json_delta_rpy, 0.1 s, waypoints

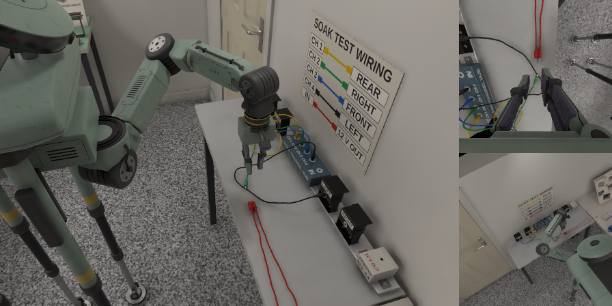R 603 -54 150, 0 0 -100, -100 5 0, 22. Base. Camera 375 -657 756, 19 73 -66, 97 -26 -1

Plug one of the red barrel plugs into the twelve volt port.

{"arm": {"position": {"x": -4.8, "y": 1.3, "z": -15.0}, "rotation": {"roll": 0.0, "pitch": -0.1, "yaw": -0.2}, "grip": 0.14}, "base": {"forward": 0.3, "left": 0.0, "turn_left": 0.0}}
